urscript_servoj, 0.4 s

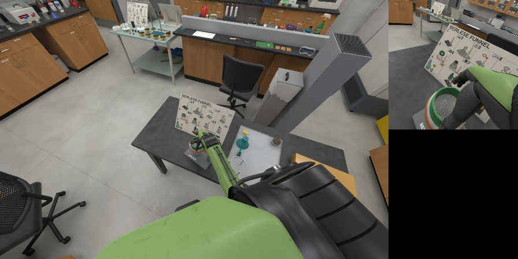R joints -3 6 97 -56 33, 491 -189 180, 11 24 -97, 90 -44 -1, 96, tips 15 -9 124, 23 103 125, 7 103 125, -10 40 66. Torso joints 929. Base. Camera 117 -26 912, 53 -20 -83, -35 -94 0
servoj([-0.0450, 0.0984, 1.6929, -0.9704, 0.5827])
rq_move(0)
set_thumb([0.015, -0.009, 0.124])
set_index([0.023, 0.103, 0.125])
set_middle([0.007, 0.103, 0.125])
set_ring([-0.010, 0.040, 0.066])
set_torso([0.929])
set_base([0.000, 0.000, 0.0000])

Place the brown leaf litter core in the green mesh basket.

servoj([-0.0109, 0.1743, 1.8186, -1.1196, 0.5641])
set_thumb([0.015, -0.008, 0.125])
set_middle([0.006, 0.103, 0.125])
set_base([0.000, 0.000, -0.0002])
